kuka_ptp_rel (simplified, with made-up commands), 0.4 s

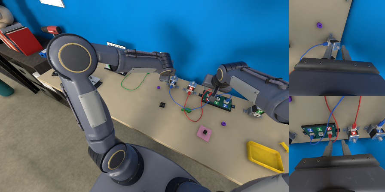R joints -47 28 -32 94 -20 41 29, 554 -96 1016, 50 0 -86, 0 100 0, 30. L joints -10 19 12 104 -59 37 -27, 557 140 1014, 64 0 -77, 76 13 63, 30. Torso joints 451. Base. Camera 40 35 1458, 55 28 -79, 46 -89 0

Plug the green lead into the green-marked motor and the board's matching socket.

R: PTP_REL {A1 -0.77, A2 0.68, A3 0.15, A4 -0.49, A5 -0.08, A6 0.38, A7 1.07}
L: PTP_REL {A1 0.43, A2 -0.18, A3 0.23, A4 0.44, A5 -0.95, A6 -0.66, A7 -3.94}
